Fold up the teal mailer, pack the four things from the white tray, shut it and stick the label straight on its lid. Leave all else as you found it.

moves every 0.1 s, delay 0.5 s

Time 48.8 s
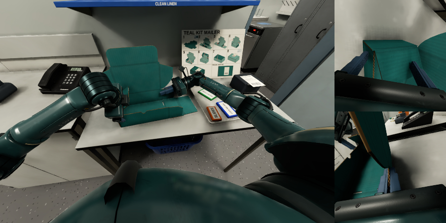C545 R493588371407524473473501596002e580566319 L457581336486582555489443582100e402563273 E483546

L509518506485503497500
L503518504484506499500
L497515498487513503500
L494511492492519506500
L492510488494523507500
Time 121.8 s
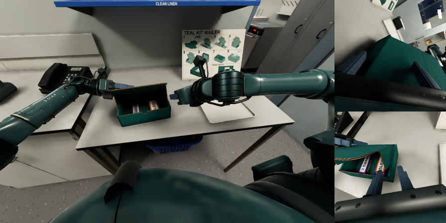C546 R512567339453562563582505557035e617533303 L465577358594528518533427440110e401558274 E483546

R502494499486484517500
R499495499482486519500
R497494500478487520500
R494493500470489521500e489512519
R493491501462492520500e487515522 Le499498500
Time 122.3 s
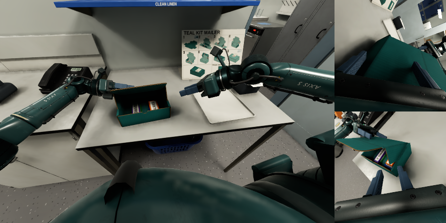C546 R520562338423557528548524584035e628534285 L465577358594528518533427440110e400558274 E483546

R492492501457495515500
R491492501454497509500
R490494500453499503500
R489495500453500498500
R489496500453500494500
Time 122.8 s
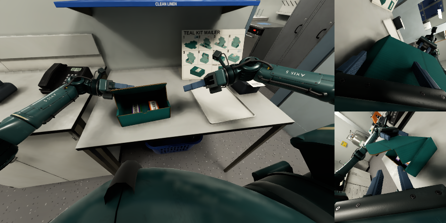C545 R519558338405530491514564575035e626537290 L465577358594528518533427440110e400558274 E483546

R489496501453500492500
R489496501454501490500e495494507
R490497500459501491500e496492506
R494498499476500494500
hold
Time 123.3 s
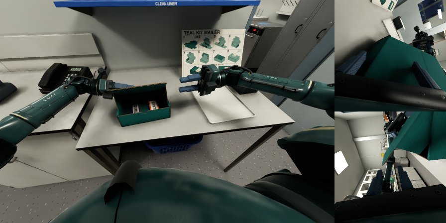C546 R515555338403503475502600504035e620542298 L465577358594528518533427440110e400557274 E483546

R500500500499500500500
hold
hold
R489499499 L501500501499499500500
R479498498501499500500 L501499502497498499500
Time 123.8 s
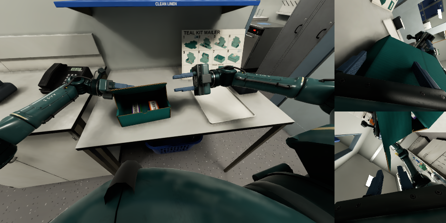C546 R510553338403500475516577439035e617540301 L465577358594528518533427440110e400557274 E483546

R477498497
R482499497 L500500500499500500500
R485499496
R487500496
R492500498
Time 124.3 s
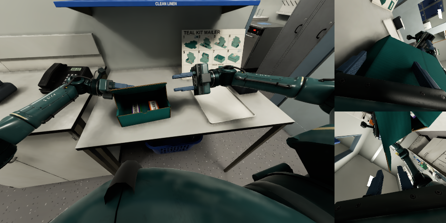C546 R508553338403499475516577438035e617540302 L465577358594528518534427441110e400557274 E483546

hold
hold
R500500500
R500500500500500500465
hold
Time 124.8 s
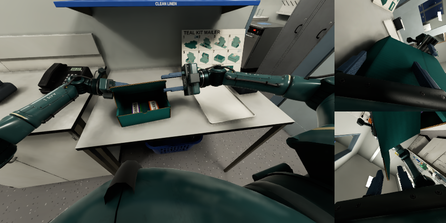C546 R499552336403500474516577439035e612541307 L466576359594528519534425443110e400557274 E483546

hold
hold
hold
hold
R500501500502500500500
R501506497513500503500 L500500500501500500500
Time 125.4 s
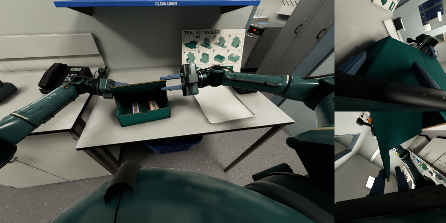C546 R498552336403500474516577439025e612541307 L466577359594528519534425443110e400557274 E483546

R501511494525500507500 L500500499502500500500
R502514493529500508500 L500501499502501501500
R501513495527500507500 L500501500502501501500
R501512496526500506500
R501511497525500506500 L500500499502500500500
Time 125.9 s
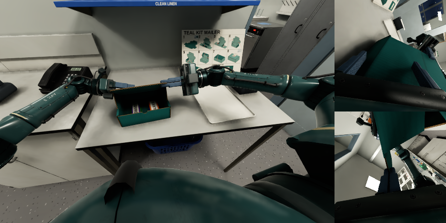C546 R498552336404500474517578439002e612541307 L466577359594528519534425443110e400557274 E483546

R501511498525501506500
R500512499525500506500 L500501499502500500500
R500512500525500506500e500505499
R500512500527500507500 L500501500501501500500
R499514503534500508500
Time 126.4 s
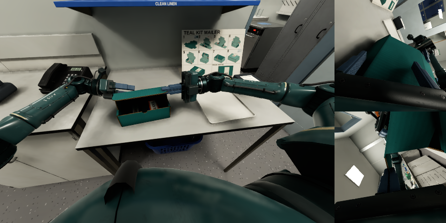C546 R499558333404500473507596474002e613546305 L466577358594528519534427440110e400557274 E483546

R498515506540500510500
R498514509542500510500
R498512509539501509500
R498509508531501507500
R498505505518500504500
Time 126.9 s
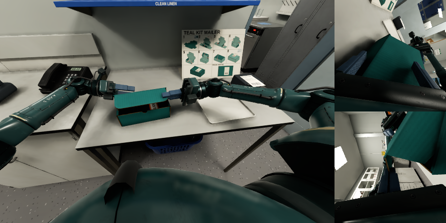C546 R499564333404499474493597522002e613550305 L466577358594528519534429438110e400558273 E483546

R500498498493500497500
R502491491469500491500e508484499
R503486488456500488500e510479498
R503485491456500489500e508482498
R502490494472500493500
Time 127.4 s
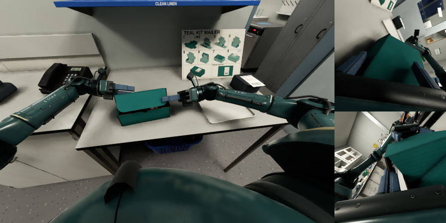C546 R498570336404499474479561576002e610558305 L466577358594528519533429438110e400558274 E483546

R501496498489499497500
hold
hold
R499500500500500500524
hold
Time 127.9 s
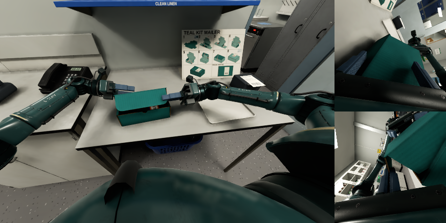C546 R499567333403499474487588545002e612552304 L466577358594528518533429438110e400558274 E483546

hold
hold
hold
hold
hold
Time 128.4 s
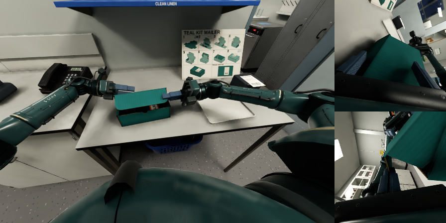C546 R499565333403499474491595530002e613551304 L466577358594528519533429438110e400558274 E483546

hold
R503500500
R517500504
R531499507502500500500
R537492506512500503500
R533483500524500506500
R521476494534500508500
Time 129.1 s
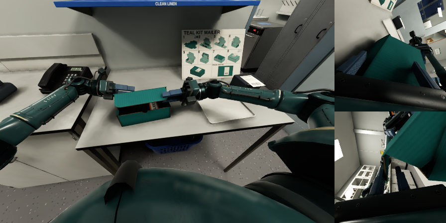C546 R499565333403499474491595529026e613551304 L466577358594528519533429438110e400558274 E483546

R507473489539501507500
R489476486539503502500
R474482485535507496500
R464492486525510491500
R461500488516512488500e493488512
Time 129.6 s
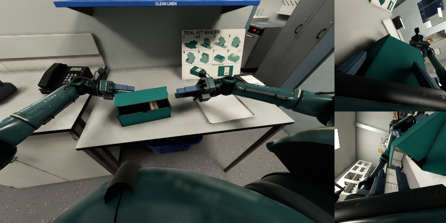C546 R514560334403500474486585550026e619548298 L466577358594528519533429438110e400558274 E483546

R464503491510512488500
R473501494507509491500
R481501496504506494500
R485501497504505495500
R485501496504505495500
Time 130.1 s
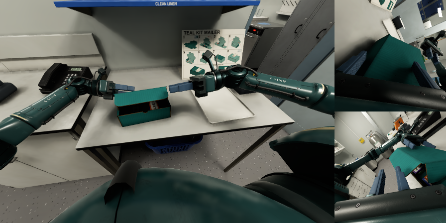C546 R506552328402514485493546589026e622543294 L466577358594528519533429438110e400558274 E483546

R485501496504505495500e488470512
R486502496503505494500
R486502495504505494500
R481503494505506493500
R476502494506508491500
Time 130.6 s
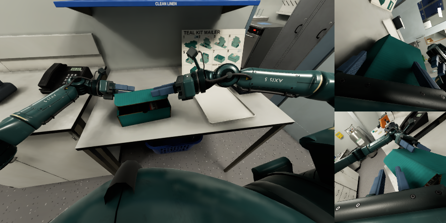C546 R491553324405531504514532594026e617535302 L466577358594528519533429438110e400558274 E483546

R473501495507510491500
R471500494508511491500
R467501493509512490500
R469500492509511490500e435482524
R481500495506507493500
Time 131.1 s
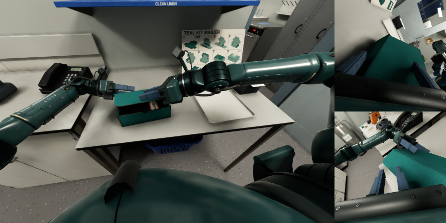C546 R484554322409539514524523594026e609524309 L466577358594528519533429438110e400558274 E483546

hold
hold
hold
hold
R501508502 L500500500500499500500
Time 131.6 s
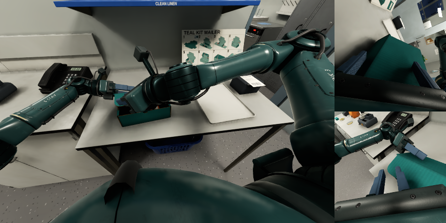C546 R468555318423551538545501589026e583522324 L466577358594528519533429438110e400558274 E483546

R501516506500499500500 L501500500499499500500
R500522507
R499523508
R498520509
R498516511e501509501
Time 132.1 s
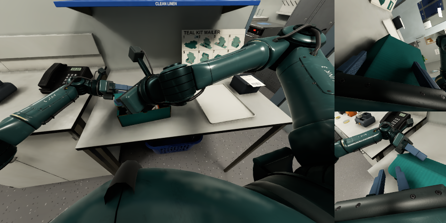C546 R467555318424551540546500589026e579520325 L466577358594528519533429438110e400558274 E483546

R497512512e501504501
R498510513
R501514512
R505519510
R504516509
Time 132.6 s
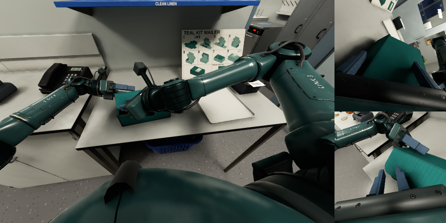C545 R467565322423551539545500589025e580528326 L466577358594528519534428439110e400558273 E483546

R501507510
R499502508
hold
L501500499499500500500
hold
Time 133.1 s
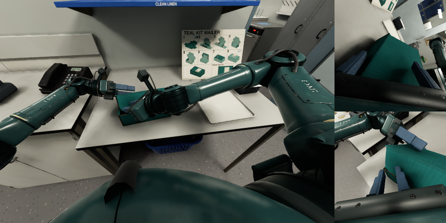C545 R467572326423551538545500589025e581532326 L466577358594528520534429439110e400558273 E483546

hold
R499503504 L500501498502501501500
R499505505 L500502497505502501500
R499509504499500500500 L500503496507503501500
R499511502 L500504495507503501500
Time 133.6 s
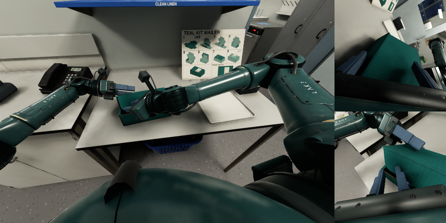C545 R467573328423551538545500589025e581533325 L466577358594528520534429439110e400558273 E483546

R500512501e497505500 L501504495508503502500
R500511500 L500505494508503502500
R501507495 L500505495508503502500
R503502489 L500505495507503502500
R504493484 L500506495508503502500
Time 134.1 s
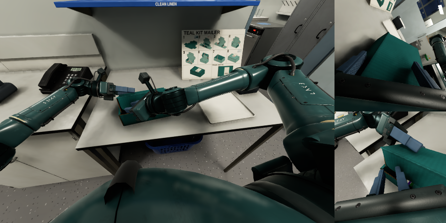C545 R467575328423551538544501590025e581535325 L466578358594528520534435432110e399559273 E483546

R504486483 L500508494509504503500
R504481483e499487501 L499509495512504503500
R503479486e498484500 L499509495514504503500
R501485492e498489500 L499509495513504503500
Re498494500 L499508496511504503500
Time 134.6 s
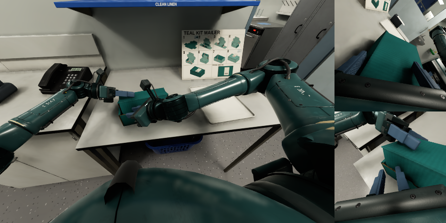C546 R468578325423551538545501589026e581538325 L466579356594528520533446422110e398561271 E483546

L499506497509503503500
L499506498508502503500
L499505498506502502500
L499504498505502501500
L499503499503501501500
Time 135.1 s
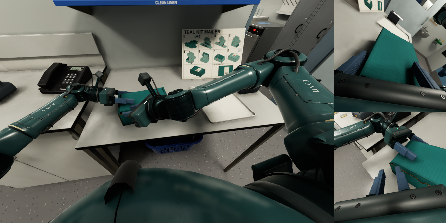C546 R469569319423551538545501589026e581532325 L465582353594527520529465411110e398564269 E483546

hold
hold
R514496508499498499504 L499487500
R528492517499496498500 L496472500500500503500
R540488524499495497500 L485466500501497512500
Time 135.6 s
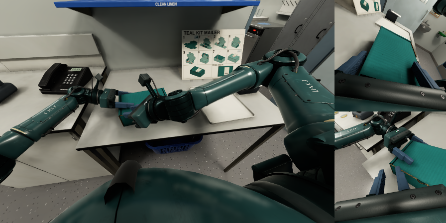C546 R469570319423551538545501589026e581532326 L465584352594528520526477406110e398565268 E483546

R545488526499495497500 L473472499502495521500
R548487528498496498500e552481461 L463478499502494526500
R549488528497498500500e547486459 L462483499501494527500
R550489527495501503500 L465487499501494525500
R551492526493504506500 L471489499501495521500e492469495
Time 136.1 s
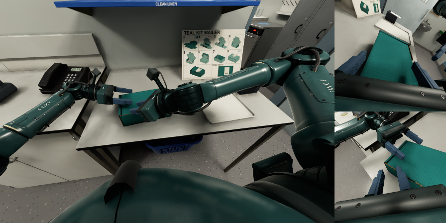C546 R476568323423553535542501591030e589530322 L464577352593531520528478406110e396563268 E483546

R552494525492508509500 L482493500501497512500e496480498
R553497523490512511500 L493497500
R554499522489516513500 L499501500500500501500
R554500522488518515500
R555500522487519517500 L501500500
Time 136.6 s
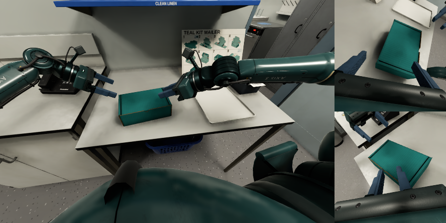C546 R499562336422555529538505592030e615523303 L447568352571564529542495410110e387543264 E483546

R555500522487519517500
R556501521487519516500
R556502521487518516500e506515469
R557502520487517516500e503515475
R557502518487516516500e502514477
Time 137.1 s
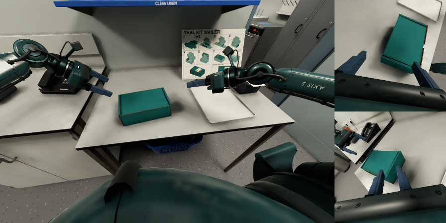C546 R529560350419542540556534576030e630534280 L443566352563571532545500411110e386538263 E483546

R557503515487515516500e501512480
R557503513488514516500e500511483
R558504511488513516500e500509485
R558504509488512515500e499508490
R559504508488511515500e499507494
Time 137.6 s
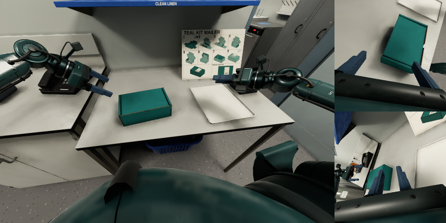C546 R558561361424531558561566544030e635542263 L443566352563571532545500411110e386538263 E483546

R558504508488510515500
R558505507488510515500
R558505507488510515500
R558505507488510515500
R556505507488510515500e500497513
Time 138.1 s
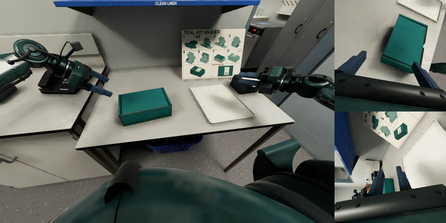C546 R588562367432525568545588513030e635548255 L443566352563571532545500411110e386538263 E483546

R550504507490510513500
R542504505492508511500
R525502503495505507500
R510501502
hold
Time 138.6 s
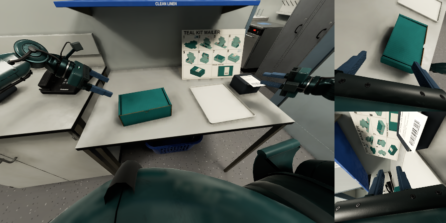C546 R618565371438523575520597487030e635547256 L443566352563571532545500411110e386538263 E483546

hold
R494518500500501499500 L500500500500500500460
R489534501 L500500500500500500460
R490538508 L500500500500500500460
R493529516 L500500500500500500460
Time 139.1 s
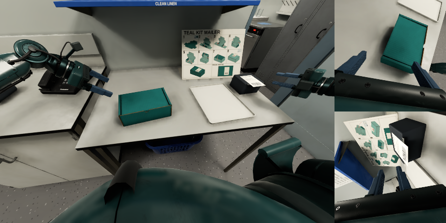C546 R633566373442523578505597475030e634545261 L443566352563571532545500411110e386538263 E483546

R495516518 L500500500500500500460
R497505515 L500500500500500500460
R498500513 L500500500500500500460
R498500512 L500500500500500500465
R498502508
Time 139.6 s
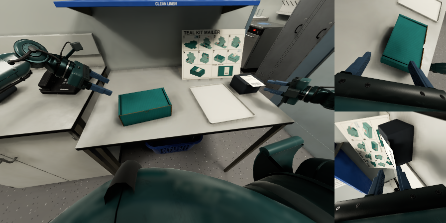C546 R630576374443523579505597476030e634546263 L443566352563571532545500411090e386538263 E483546

hold
R500500501
hold
hold
R500500499500500499496
